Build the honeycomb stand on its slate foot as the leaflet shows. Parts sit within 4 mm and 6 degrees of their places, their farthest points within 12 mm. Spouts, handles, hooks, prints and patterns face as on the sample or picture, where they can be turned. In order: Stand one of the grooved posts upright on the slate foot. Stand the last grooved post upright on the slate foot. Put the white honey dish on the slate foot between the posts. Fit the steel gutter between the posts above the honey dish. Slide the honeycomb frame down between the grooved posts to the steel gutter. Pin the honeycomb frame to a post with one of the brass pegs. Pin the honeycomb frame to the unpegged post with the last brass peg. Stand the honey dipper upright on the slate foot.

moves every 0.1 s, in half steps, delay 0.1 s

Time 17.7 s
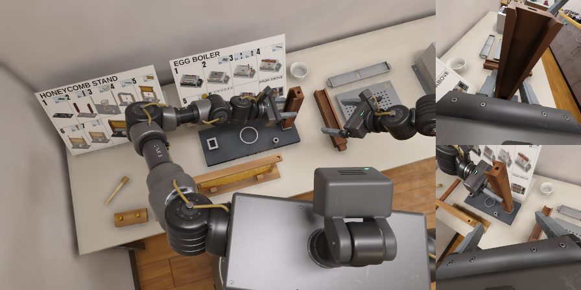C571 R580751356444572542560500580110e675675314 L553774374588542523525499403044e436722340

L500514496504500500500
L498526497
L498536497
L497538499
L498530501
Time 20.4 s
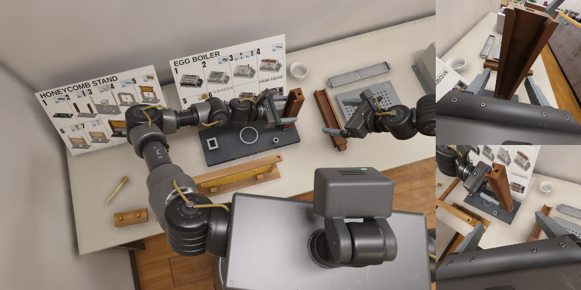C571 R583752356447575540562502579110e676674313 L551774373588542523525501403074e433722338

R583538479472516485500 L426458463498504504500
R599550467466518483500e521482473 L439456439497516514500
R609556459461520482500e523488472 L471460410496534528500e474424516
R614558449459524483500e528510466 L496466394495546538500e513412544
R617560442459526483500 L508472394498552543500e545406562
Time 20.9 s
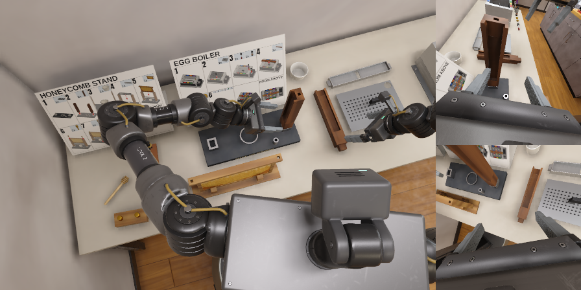C571 R608764347464591522575514565110e682672306 L539764355582556505505502400074e423707338

R614558437462526484500e531528460 L512476394502554546500e571410569
R612552434462528484500e530530458 L512476394506554548500
R607550430461530486500e527524460 L512476397510554548500
R607548430461530486500 L512476401516554544500
R607546430459532487500e516522469 L512476408517548539500
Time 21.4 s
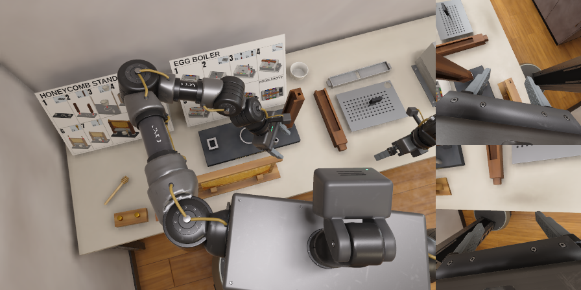C571 R636778330478597496590522537110e689678295 L542758329550584480459502409074e448684355

R609544429459536487500e519528470 L511476416515540533500
R609540433457540487500 L509478431511528521500
R609538437456544485500e504532491 L504482446506516513500
R605534445454550486500 L500490465501508506500
R598528454454554486500
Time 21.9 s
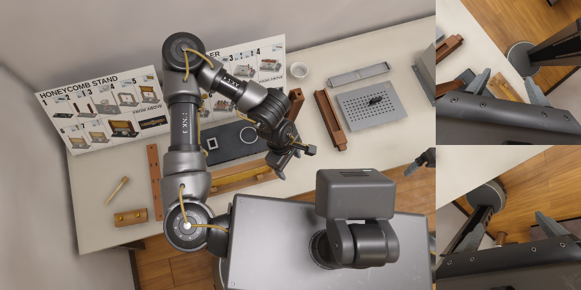C571 R665789312481592466598518492110e692686290 L544753313530593479440501420074e473671359

R584520465459550487500
R568512473465544489500e478522532
R551502476473536491500e482512528
R536496478481528493500e491510515
R522496482490516495500
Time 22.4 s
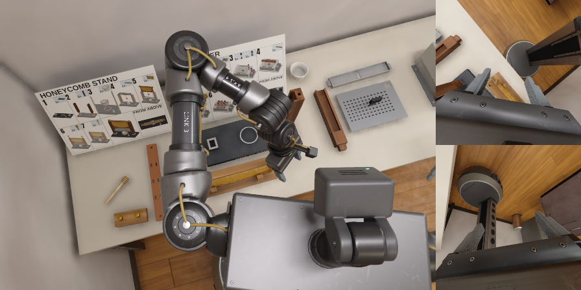C571 R681791305471582450588502453110e688691297 L544753313530593478440500420074e473671359

R508498490495506496500
hold
R498500501500500500500
hold
hold
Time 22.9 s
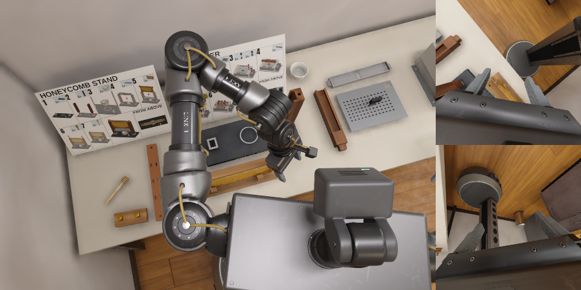C571 R682791304471581449587500450110e688692296 L544753313530593478440500420074e473671359

B500500503
R500498500 B500500512
B500500524
R498498504 B500500537
B500500549
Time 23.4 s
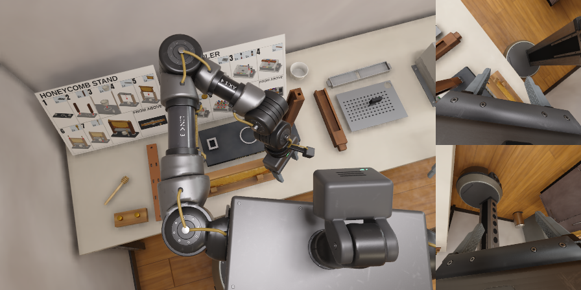C571 R679791312474581448590500456110e684692305 L540753313531593480445500417074e466671355

L496500500 B500500558
B500500567
R498500501 B500500573
R498500501500498500500 B500500577
B500500580
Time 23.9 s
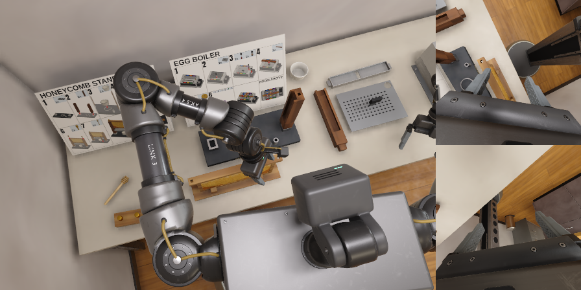C571 R657791344487581443598500479110e663692338 L522753310535593488466500406074e440671334

B500500582
R497498499 B500500580
R499498498 L499500498 B500500578
B500500572
B500500565
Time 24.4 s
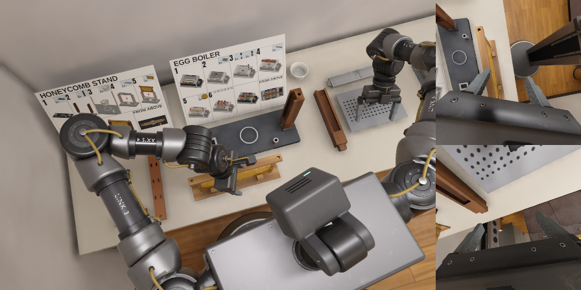C571 R622791372504581441600500508110e630692369 L502753302537593498494500400074e418671302

B500500556
B500500547
R502500499 B500500535
R503500498 B500500523
R504500500500502500500 L503498501 B500500512
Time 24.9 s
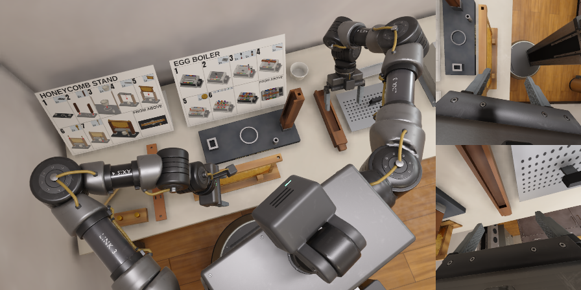C571 R601791383514581443597500523110e609692382 L493753296537593504510500400074e410671282

R504500500
L504500502
hold
hold
hold
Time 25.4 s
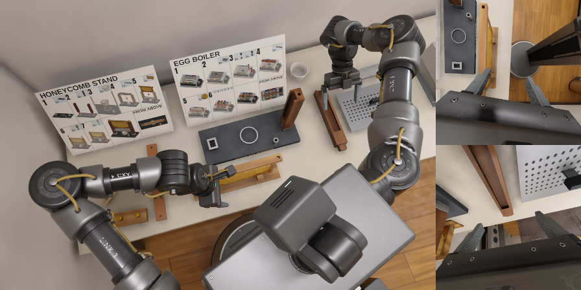C571 R601791383513581443597500523110e609692382 L493753296537593504510500401074e410671282

R490520504500498500474
R483542506500496500500
R479550508
R482542509500498500500
R490524506
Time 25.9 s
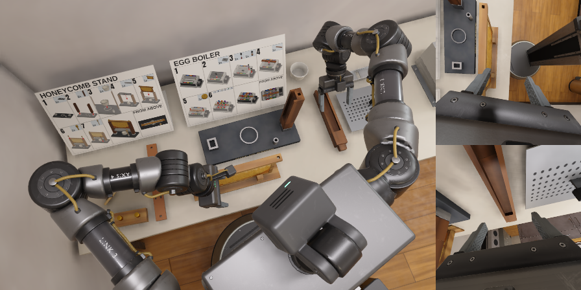C571 R597799385515581443597500525084e601699383 L493753296537593504510500401074e410671282

hold
R501500497
hold
R500500500
hold
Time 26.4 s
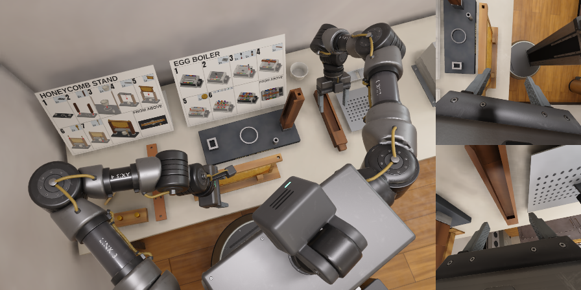C571 R596801385515581443597500525084e600700383 L493753296537593504510500401074e410671282

hold
hold
hold
R502522499
R503548501500498500500
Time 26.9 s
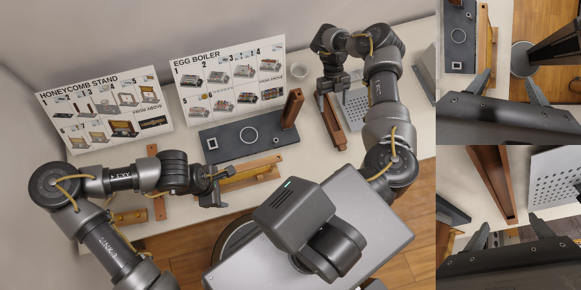C571 R596802385515581443597500525084e599701383 L493753296537593504510500401074e410671282

R501566502
R498570501
R500558500
R502542499
R500520500
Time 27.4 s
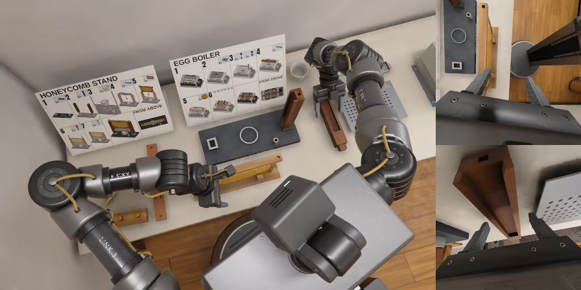C571 R597817385515581443597500526084e589715379 L493753296537593504510500401074e410671282

hold
R501500502
hold
R500500500
R500500500502500499460
R500500500502500499460
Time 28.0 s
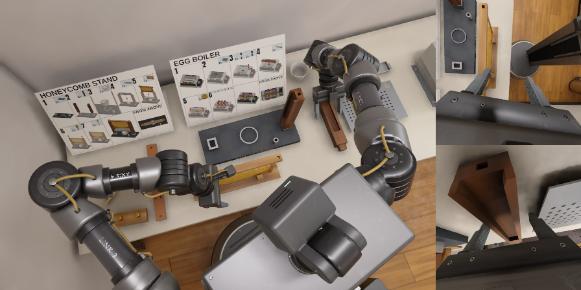C571 R597818385515581443597500526084e589716379 L493753296537593504510500401074e410671282

R499498498500500500460
R499498498500500500460
R500500500500500500460
R500500500500500500490
R500496500500500500490
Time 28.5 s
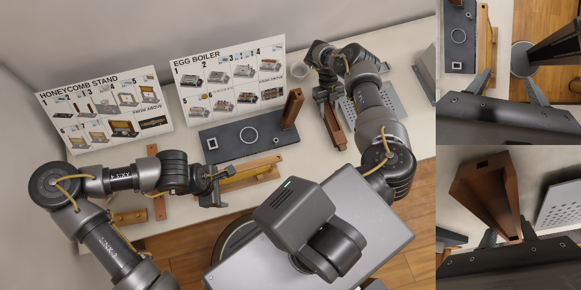C571 R597818385515581443597500526044e589716379 L493753296537593504510500401074e410671282

R500478500500500500490
R500452500
R498420501503498501500
R497398502507492503500
R493382507516482507500
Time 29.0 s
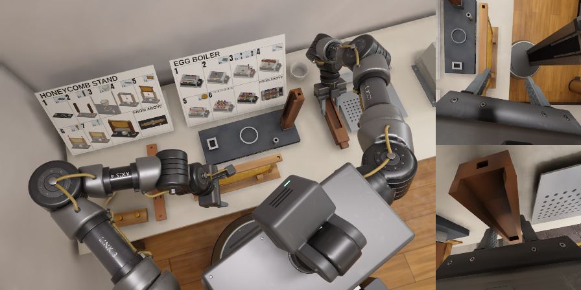C571 R596807386516582446596499527044e601702382 L493753296537593504510500401074e410671282

R486378511525472510500
R476380515534462517500
R468386517536456520500e582414473
R461394517535454523500e565422472
R452394520536454527500
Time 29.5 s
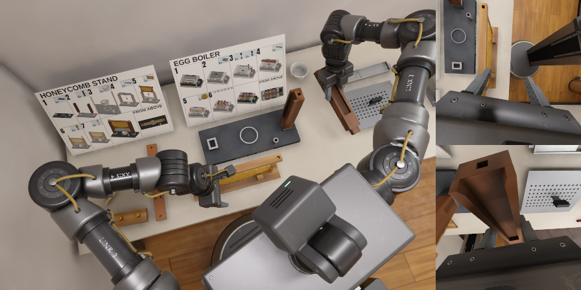C571 R591777390516596476583500555044e624678377 L493753296537593504510500401074e410671282

R443400518533454531500
R435402516530452533500
R426406513526454535500
R415410510524454539500
R407416505521454541500
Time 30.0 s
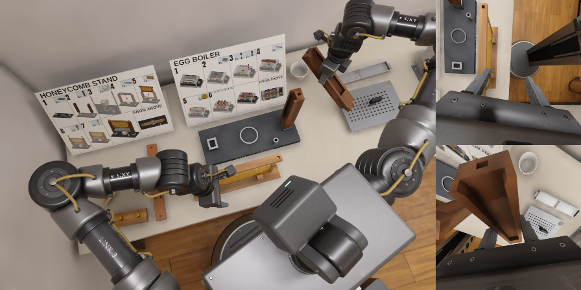C571 R575752394490599506554500584044e637671368 L493753296537593504510500401074e410671282

R401420500519454542500
R398430490515454543500
R393436486511454545500
R390446478507454545500
R389452472502456546500
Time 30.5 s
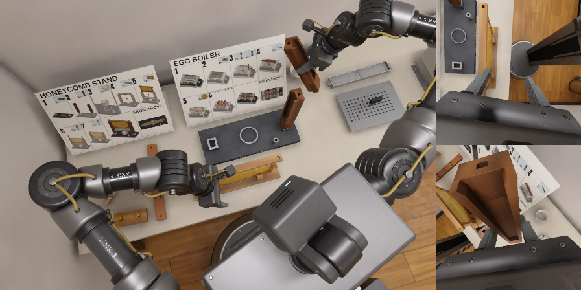C571 R549733393450586508515499599044e640672366 L493753296537593504510500401074e410671282

R387464461498456543500
R383472455496458543500e462504526
R380484447494464536500e447502535
R380494442494472529500e429506541
R384510437496484517500e422508545
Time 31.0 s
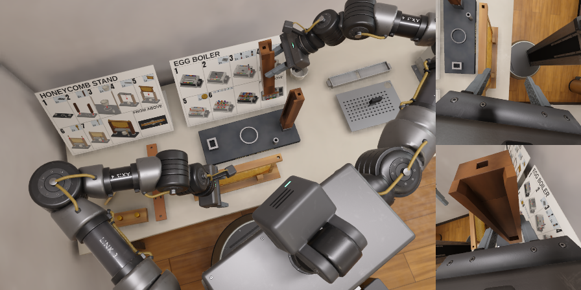C571 R519726382425564484479500598044e629673374 L493753296537593504510500401074e410671282

R389524434497494507500e408508545
R396540430e404516542
R402554429498500501500e398528537
R413570431498500501500e398538530
R425582436e403546522
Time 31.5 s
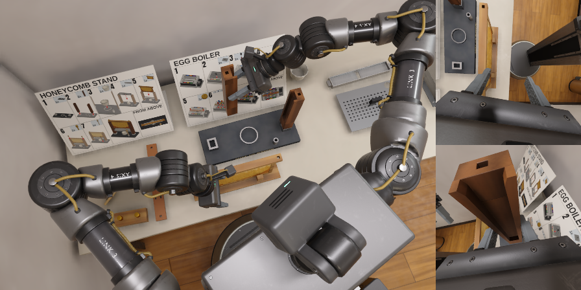C571 R492735365422559479474499596044e604678384 L493753296537593504510500401074e410671282

R440596445
R455606453
R470602467
R486590481
R494574490
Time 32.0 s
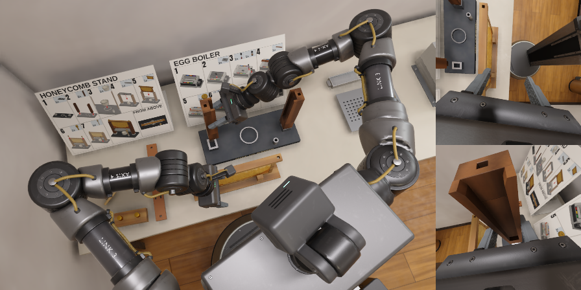C571 R479758354422559479473499596044e589695385 L493753296537593504510500401074e410671282

R500554496e488528496
R501530497e492512498
hold
hold
hold
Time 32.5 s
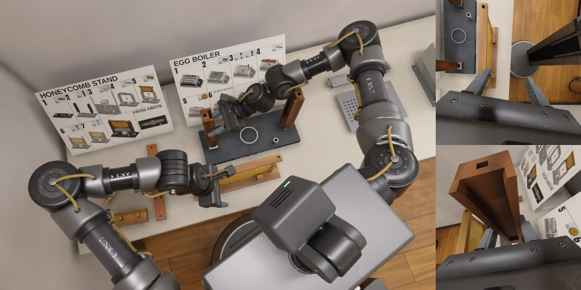C571 R478768353422559479474500596044e587699384 L493753296537593504510500401074e410671282

hold
R501502502
R501506502499500503500
R501510502
R502510499
R502510499
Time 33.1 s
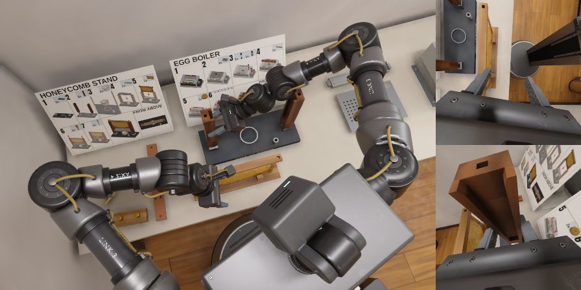C571 R479770353422558479474500596044e588701384 L493753296537593504510500401074e410671282

R500512500
R500512500
hold
R500498500
R500498500
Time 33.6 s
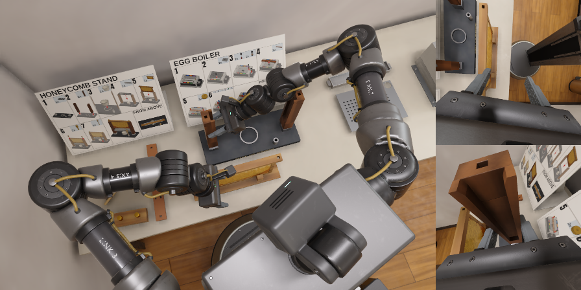C571 R479771353421558479474500596044e587702384 L493753296537593504510500401074e410671282

hold
hold
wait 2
R502510499
R502520499
R502530499
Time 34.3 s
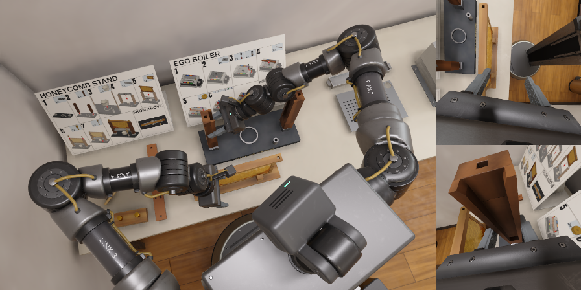C571 R479772353421558479474499596044e587703384 L493753296537593504510501401074e410671282

R502536499
R500542500
R500544500
R500534500
R503524501
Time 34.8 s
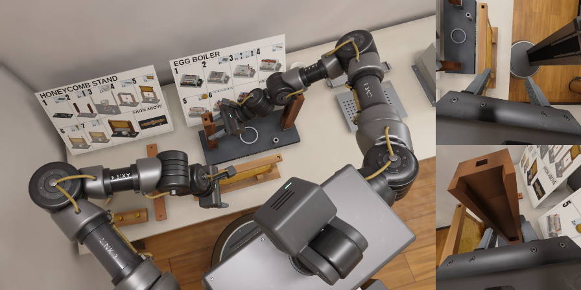C571 R478776353421557478474500596044e587707383 L493753296537593504510501401074e410671282

R503512501
R502500499
R502498499
hold
hold
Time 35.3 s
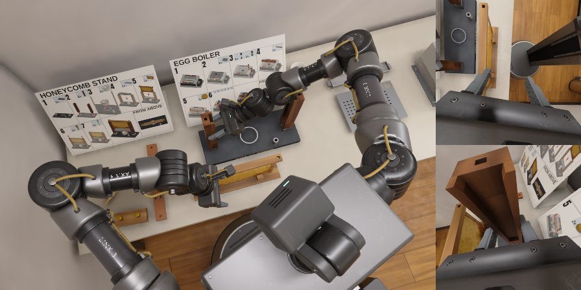C571 R478776353421558479474500596044e587706383 L493753296537593504510500401074e410671282

hold
R502498499501500497510
hold
hold
hold
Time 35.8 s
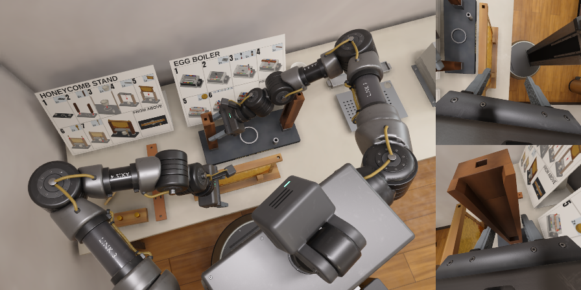C571 R478776353422558479474500597054e587706383 L493753296537593504510500401074e410671282

R504498500500500500520 L501498502
R519488505 L505490516501492494500
R534474510 L511478533505482490500
R551452511e554458504 L516464553508472483500
R561432507e566440504 L517450567511466477500
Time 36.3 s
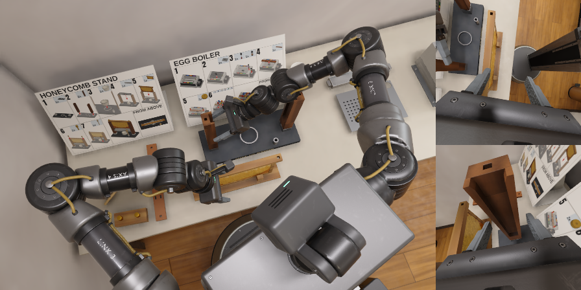C571 R485771355422558479474500597074e594702383 L495749302542590511521502402074e408671280

R565412495e577434500 L513438579513460471500
R566402481500498500530 L507434580512460469500
R572398477 L501436574511464472500
R584406484 L499446559509470476500
R595420505499500498500 L498458543506478482500
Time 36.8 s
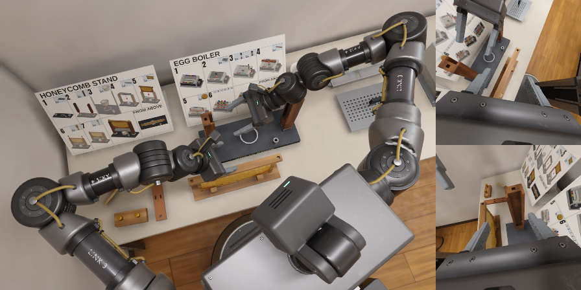C571 R503747352422558479474499596096e616686380 L496733321555576535552502415074e402672273

R601436527499502498500 L497470530504484488500
R601456558500508496500 L499482517503490493500
R594478581502514492500
R585498600502522487500
R576514608501528483500
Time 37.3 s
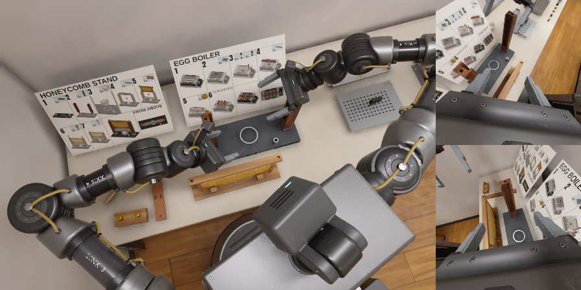C571 R528737367423563487483500599104e642681365 L496729325556572541559500419074e401673272

R570530614501534478500
R566540619501536478500e509494492 Le499500498
R561548618501536478500
R557556615500536477500
R555566609498538478500
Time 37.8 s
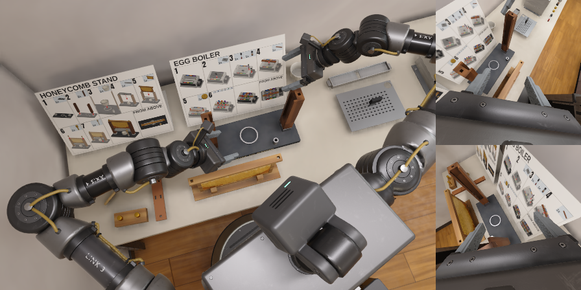C571 R545748396435576508513500599104e644680363 L496729325556572541559500419074e401673272

R552572607496538479500
R549580603494538478500
R548588597494536478500e450504540
R544596588492536479500
R543600582493536481500
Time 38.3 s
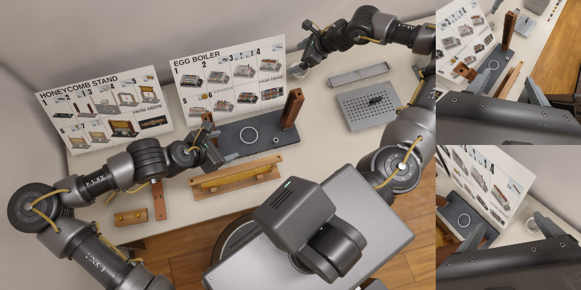C571 R558768421455587521544501590104e634682371 L496729325556572541559500419074e401673272

R540604569491534482500
R537604560492530484500
R528596546495522489500
R522584531498514492500
R516566518498508497500
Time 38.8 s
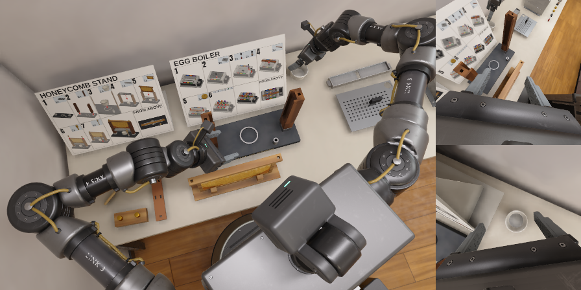C571 R566793435470592524563500578104e619692378 L496729325556572541559500419074e401672272

R510548513
R506526506
R501508502
hold
hold
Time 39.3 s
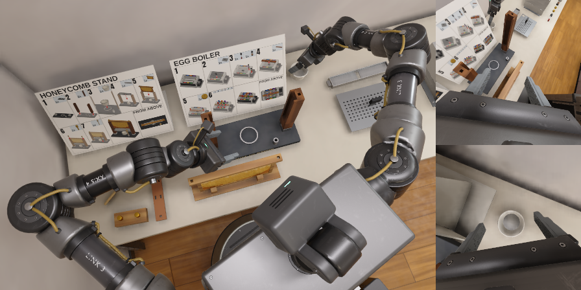C571 R567799437471593524564500577104e616696379 L496729325556572541559500419074e401672272

hold
hold
R502522499
R502544499e479522504
R503562498
R500564500
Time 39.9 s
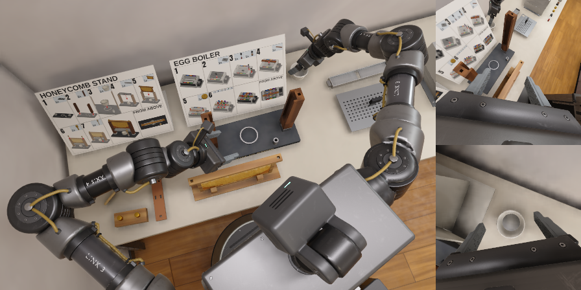C571 R568805437471593524564500577104e612700379 L496729325556572541559500419074e401672272

R501556497
R500538500
R500518500
hold
R499500498
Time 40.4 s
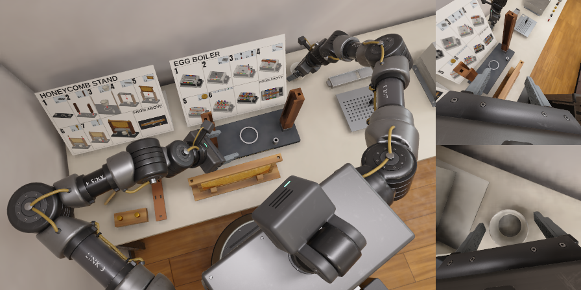C571 R568816437471593524564500577104e608707379 L496729325556572541559500419074e401672272

hold
R500500500500502500460
R500500500500500500460
R500500500500500500460
R500498500500500500460
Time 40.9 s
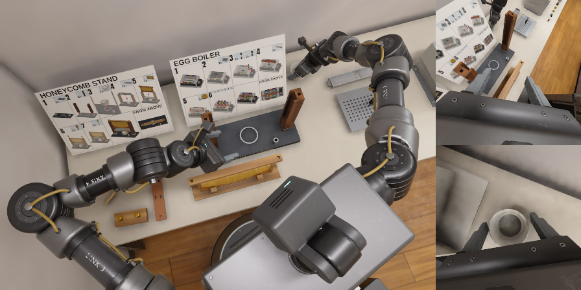C571 R568816437471593524564500577074e608707379 L496729325556572541559500419074e401673272

R500498500500500500460
R500498500500500500490
R499496498500500500490
R499476498502500499490
R499452498
R501422497500498500500
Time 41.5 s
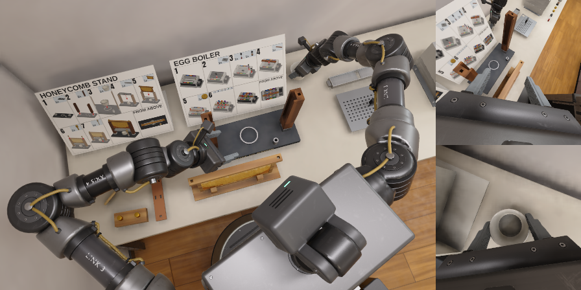C571 R568813437471593525564499577071e611704379 L496729325556572541559500419074e401673272

R498400492498492501500e540430501
R496384486497484499500e543424497
R494374475499476498500e549420489
R490376464500468500500
R488378453498458501500
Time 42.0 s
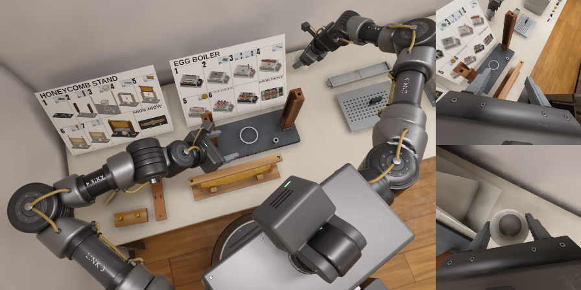C571 R567785433469593521554499584071e623685377 L496729325556572541559500419074e401672272

R484382444498450501500
R479384435498446501500
R477392428499446498500
R473398422499446498500e514456489
R467402412497446499500e511456491
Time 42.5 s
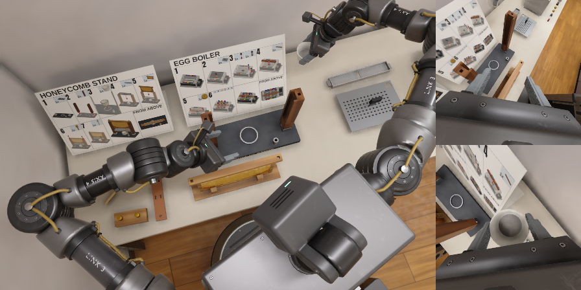C571 R562756417463593505513499599071e632673372 L496729325556572541559500419074e401673272

R463410405497446499500e500462496
R460422400497446499500e493466500
R453430397498446501500e483464503
R446444393498446501500
R439460392499446498500
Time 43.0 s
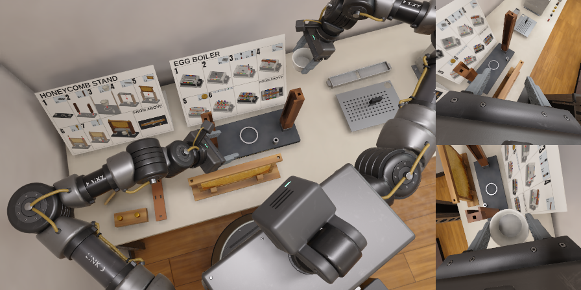C571 R552735392465593488466499594071e629664372 L496729325556572541559500419074e401673272

R428486394499444498500
R420512401497444499500
R417542415497446499500e402492539
R422566430498446501500e389506537
R430590447498446501500e385522535
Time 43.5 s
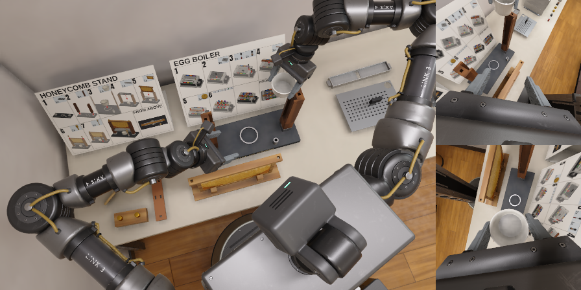C571 R533737368476593473426500567071e607661381 L496729325556572541559500419074e401672272

R438606463498446501500 L500500500
R450616476498448501500
R460622485498448501500
R471626492500450500500
R476626496501456502500e407564501
